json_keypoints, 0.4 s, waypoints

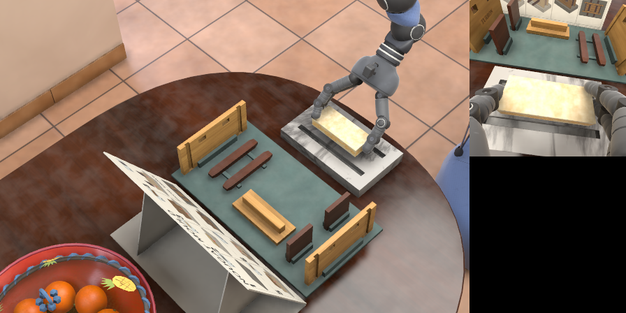R 698 0 82, 70 25 -67, 39 -92 6, 125, tips 0 -76 178, 15 65 180, -15 77 178. Camera 1317 983 1469, -21 -58 -79, -92 39 -5
{"arm": {"points": [613.8, -29.9, 162.8, 669.3, 66.7, 77.8, 725.9, -66.3, 86.9], "thumb": [0.0, -76.0, 177.5], "index": [15.2, 65.4, 179.6], "middle": [-15.2, 77.3, 178.0]}}

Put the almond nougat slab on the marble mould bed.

{"arm": {"points": [612.8, -29.8, 142.0, 670.9, 61.1, 58.2, 722.8, -58.4, 66.3], "thumb": [0.0, -68.8, 178.9], "index": [15.2, 64.9, 179.7], "middle": [-15.2, 64.1, 180.0]}}
